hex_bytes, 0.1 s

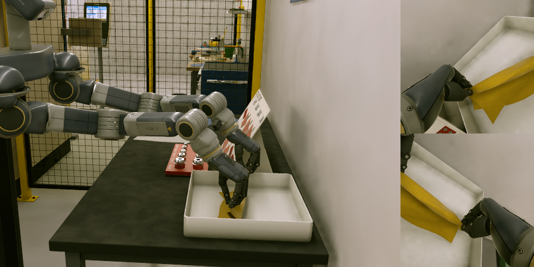R 99 477 1038, 0 100 1, 98 0 -20, 0, tips 15 36 125, 21 49 125, 5 50 127, -12 47 122, -28 49 110. L 156 471 1234, 0 100 0, -98 0 20, 0, tips 15 -41 125, 21 -52 126, 3 -51 125, -12 -47 122, -28 -49 109. Base. Camera 554, 1 27 96, 100 -2 0

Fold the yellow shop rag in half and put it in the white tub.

800800800800800800FFF8008008008008008008008008008008008008008008008017FC804800800800FFF800800800800800800800800800800800800800800800800800800
